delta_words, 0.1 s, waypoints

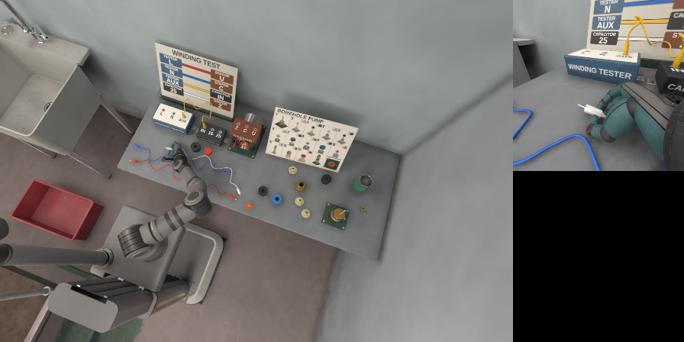R -429 1417 577, -67 71 21, 30 0 95, 4, tips 15 27 91, 15 50 92, 5 36 61. Base. Camera 1416, 2 95 31, 100 -2 0

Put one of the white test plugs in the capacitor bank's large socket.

R near 1 ccw 1 close 2t500501500i500498500m501500501 B500500500
